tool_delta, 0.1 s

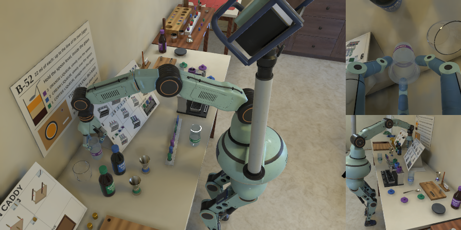R -355 971 864, 0 100 0, -97 0 -25, 48, tips 0 -30 146, 28 17 146, -28 16 146. Base. Camera 1094, 0 68 73, 100 0 0

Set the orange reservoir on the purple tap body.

R505488466500500495485t500515494i481488492m519489492 B500500500
